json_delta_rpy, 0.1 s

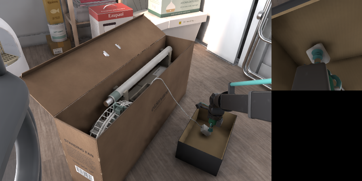R 762 213 45, 0 0 -100, -96 29 0, 40. Camera -74 332 839, 77 26 -59, 32 -95 0

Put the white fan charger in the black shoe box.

{"arm": {"position": {"x": 0.5, "y": 0.3, "z": 9.8}, "rotation": {"roll": 0.3, "pitch": -1.0, "yaw": 0.0}}}
